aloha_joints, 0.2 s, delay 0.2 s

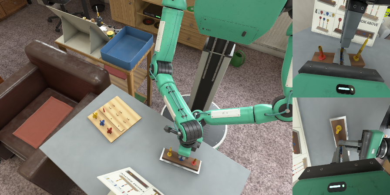R joints 32 0 -40 74 21 -99 126, 593 -8 105, 1 1 -100, -100 -5 -1, 7. L joints 41 14 -102 77 -40 -70 -65, 592 -6 59, 96 -9 -26, -10 -100 -1, 8. Torso joints 843. Base. Camera 992 -23 1012, -55 -23 -80, -39 92 0
[0.713, 0.239, -1.777, 1.338, -0.697, -1.222, -1.143, 0.07, 0.566, 0.002, -0.705, 1.296, 0.362, -1.720, 2.203, 0.06, 0.843, 0.000, 0.000, 0.000]

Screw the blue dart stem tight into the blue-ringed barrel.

[0.713, 0.241, -1.777, 1.338, -0.699, -1.223, -1.139, 0.00, 0.559, -0.004, -0.695, 1.296, 0.344, -1.721, 2.266, 0.14, 0.843, 0.000, 0.000, 0.000]
